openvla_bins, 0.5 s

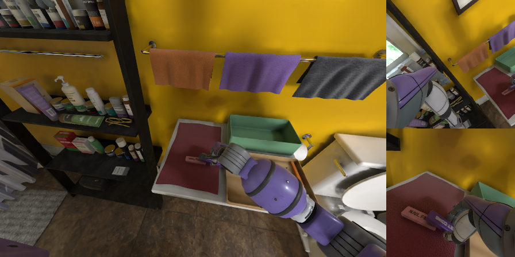R 88 140 575, -17 67 72, 20 -69 70, 22, tips 16 28 124, 23 65 125, 6 65 125, -10 40 61. L -270 -187 184, 0 71 70, -16 69 -70, 96, tips 15 12 123, 21 -106 124, 4 -106 125, -13 -107 122. Base. Head 9 45. Camera 534, 0 -71 -70

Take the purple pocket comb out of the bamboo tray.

127 123 125 128 129 127 19 128 128 128 128 128 128 128 127 128 128 129 125 128 128 128 128 128 128 255 128 128 128 128 128 128 128 128 128 128 128 128 128 128 128 128 128
